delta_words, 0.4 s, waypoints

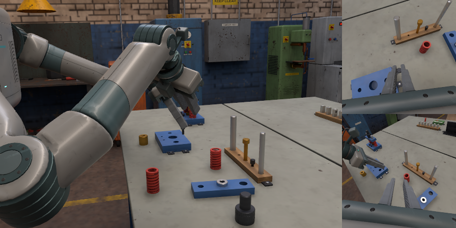R 46 174 782, 30 66 69, 77 26 -58, 26. L 34 284 1005, 51 86 1, 2 0 -100, 13. Base. Camera 398, -1 24 97, 100 3 0

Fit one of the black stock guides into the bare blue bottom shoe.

R right 125 down 97 away 37 tipnear 17 cw 13 tipleft 2 L left 76 down 19 away 119 ccw 2 close 13 B500500500
